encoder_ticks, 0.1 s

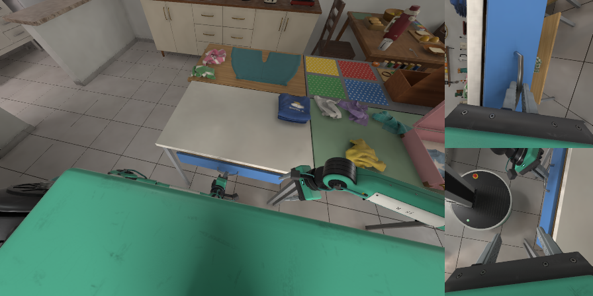R joints 49 67 -80 137 -114 62 139, 342 -193 923, 1 37 -93, 94 31 13, 70. L joints 24 29 -94 99 -44 -70 14, 429 57 719, 88 -14 -46, -46 5 -89, 11. Torso joints 728. Base. Head 12 58. Camera 120 14 1504, 52 11 -85, 21 -98 0
2605,2809,1133,3610,747,2753,3630,70,2316,2378,976,3177,1546,1254,2203,11,728,0,0,2048,2184,2708

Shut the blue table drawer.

2605,2809,1133,3610,747,2753,3630,70,2328,2375,984,3167,1556,1270,2198,0,728,0,0,2048,2183,2708
